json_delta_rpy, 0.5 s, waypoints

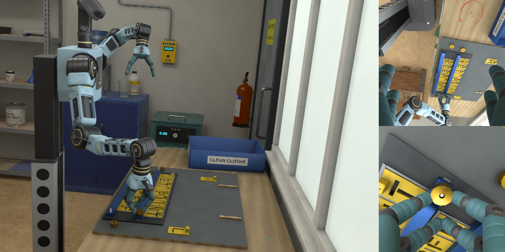R 320 -550 52, -5 7 -100, -91 -41 2, 18, tips 18 -17 130, 19 17 131, -19 5 127, -19 -5 127. L 301 142 444, -1 -34 -94, 100 0 -1, 112, tips 19 66 131, 19 -66 131, -19 -66 131, -19 66 131. Base. Camera 330 -1801 652, 12 97 -23, 99 -10 7

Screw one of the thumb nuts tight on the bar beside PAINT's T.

{"right": {"position": {"x": 5.1, "y": -1.4, "z": 0.6}, "rotation": {"roll": -0.3, "pitch": 0.0, "yaw": -11.7}, "grip": 0.02, "thumb": {"thumb_x": 0.2, "thumb_y": 22.2, "thumb_z": -10.5}, "index": {"index_x": 0.0, "index_y": -33.7, "index_z": -19.4}, "middle": {"middle_x": 0.0, "middle_y": -20.1, "middle_z": -13.2}, "ring": {"ring_x": 0.0, "ring_y": 20.5, "ring_z": -13.6}}, "left": {"position": {"x": 0.3, "y": -0.9, "z": 0.0}, "rotation": {"roll": 0.1, "pitch": 0.0, "yaw": 0.0}}, "base": {"forward": 0.0, "left": -0.2, "turn_left": 0.0}}
